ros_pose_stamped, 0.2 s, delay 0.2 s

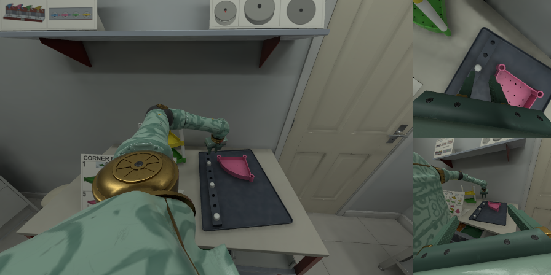R 344 -162 383, 1 100 -7, 99 0 17, 110. L 372 655 143, 0 36 -93, 100 -3 -2, 32. Base. Head 66 32. Camera 74 82 641, 35 77 -53, 91 -41 0
right_pose: {position: {x: 0.3438, y: -0.1617, z: 0.3829}, orientation: {x: -0.476, y: -0.555, z: -0.524, w: 0.437}}
right_gripper: {position: 0.1100}
left_pose: {position: {x: 0.3724, y: 0.6554, z: 0.1427}, orientation: {x: -0.708, y: -0.682, z: -0.126, w: 0.135}}
left_gripper: {position: 0.0320}
base: {forward: 0.0000, left: 0.0000, turn_left: 0.000}
head: {pan: 1.146, tilt: 0.558}

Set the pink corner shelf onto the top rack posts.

right_pose: {position: {x: 0.3437, y: -0.1619, z: 0.3829}, orientation: {x: -0.476, y: -0.555, z: -0.524, w: 0.437}}
left_pose: {position: {x: 0.4284, y: 0.6424, z: 0.1070}, orientation: {x: -0.736, y: -0.652, z: -0.132, w: 0.124}}
base: {forward: 0.0001, left: 0.0000, turn_left: 0.000}
head: {pan: 1.143, tilt: 0.559}
